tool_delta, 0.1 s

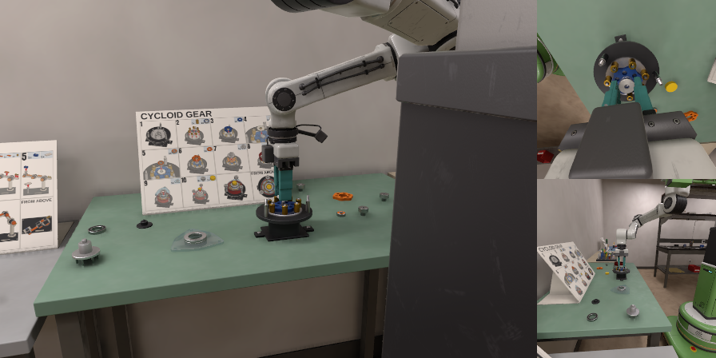R 30 287 884, 0 100 0, -24 0 97, 27. Base. Camera 389, 0 28 96, 100 1 0

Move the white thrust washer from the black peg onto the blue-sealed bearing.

R500500505500500500473 B500500500
